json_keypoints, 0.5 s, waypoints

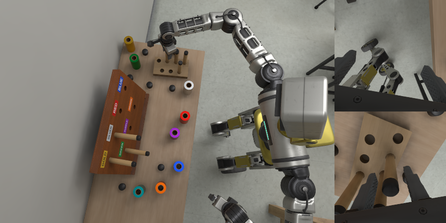R 440 -502 130, 0 0 -100, 35 -94 0, 45. L 300 280 182, 0 0 -100, 73 -68 0, 110. Base. Camera 512 81 1228, -3 -23 -97, -99 13 0
{"right": {"points": [440.5, -501.5, 249.5, 429.0, -471.2, 129.5, 451.6, -531.9, 129.5]}, "left": {"points": [299.9, 279.9, 301.5, 347.3, 235.5, 181.5, 252.5, 324.4, 181.5]}, "base": [0.0, 0.0, 0.000]}

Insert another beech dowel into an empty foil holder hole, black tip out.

{"right": {"points": [441.2, -501.6, 247.8, 436.0, -487.7, 127.8, 446.4, -515.6, 127.8]}, "left": {"points": [300.2, 279.8, 301.0, 347.6, 235.5, 181.0, 252.8, 324.4, 181.0]}}
